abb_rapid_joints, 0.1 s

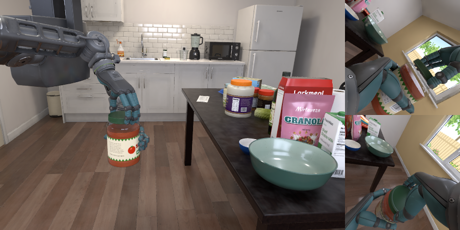R joints 125 72 -125 135 59 -79 89, 457 -292 202, 0 0 -100, 92 -39 0, 78, tips 12 3 124, 22 94 125, 4 96 125, -13 91 122. L joints 25 -2 -66 84 -58 -17 171, 458 -294 132, 7 -100 7, -100 -7 1, 93, tips 13 9 124, 20 -100 125, 3 -99 126, -13 -99 122. Torso joints 351. Base. Camera 768 -913 423, -24 92 -30, 97 26 2
T_ROB_R: MoveAbsJ [125.3,71.9,-124.9,135.1,59.0,-79.3,89.0], vmax, fine, tool0;
T_ROB_R: g_MoveTo 77.5;
T_ROB_R: Set_thumb [12.0,2.5,124.3];
T_ROB_R: Set_index [21.8,94.4,125.3];
T_ROB_R: Set_middle [3.9,95.8,125.4];
T_ROB_R: Set_ring [-12.8,91.3,121.6];
T_ROB_L: MoveAbsJ [24.9,-1.9,-65.6,84.1,-57.8,-17.4,171.0], vmax, fine, tool0;
T_ROB_L: g_MoveTo 93.2;
T_ROB_L: Set_thumb [13.4,8.5,123.9];
T_ROB_L: Set_index [19.7,-100.1,125.4];
T_ROB_L: Set_middle [3.4,-99.2,125.8];
T_ROB_L: Set_ring [-13.5,-99.3,122.0];
Set_torso [351.4];
Set_base [0.0,0.0,0.0];

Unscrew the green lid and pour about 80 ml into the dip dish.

T_ROB_R: MoveAbsJ [126.0,82.0,-125.0,134.7,63.5,-64.0,56.4], vmax, fine, tool0;
T_ROB_R: g_MoveTo 62.5;
T_ROB_R: Set_thumb [12.8,50.6,115.0];
T_ROB_R: Set_index [20.6,63.5,123.2];
T_ROB_R: Set_middle [4.5,78.7,124.3];
T_ROB_R: Set_ring [-11.0,82.2,121.7];
T_ROB_L: MoveAbsJ [26.0,-1.3,-64.8,83.3,-54.0,-12.6,168.6], vmax, fine, tool0;
T_ROB_L: g_MoveTo 78.2;
T_ROB_L: Set_thumb [16.8,-38.2,124.9];
T_ROB_L: Set_index [19.2,-79.1,127.6];
T_ROB_L: Set_middle [5.6,-77.9,124.7];
T_ROB_L: Set_ring [-11.8,-88.6,123.2];
Set_base [-0.1,0.0,0.0];
